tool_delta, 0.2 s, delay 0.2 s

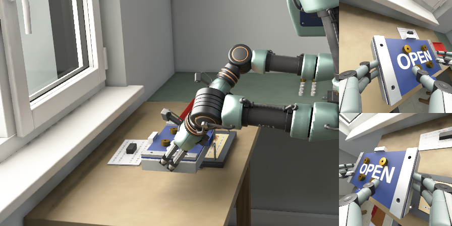R 45 526 1517, -61 67 -43, -11 46 88, 70, tips 0 -44 146, 12 43 146, -12 43 146. L -10 525 1317, -32 67 68, 54 -46 70, 70, tips 0 44 146, 12 -43 146, -12 -43 146. Base. Camera 664, -2 31 95, 100 5 0

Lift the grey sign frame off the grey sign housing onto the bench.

R502489505505501501485t500500500i500467495m500470496 L503510505495501499485t500500500i500526497m500530495 B501512500
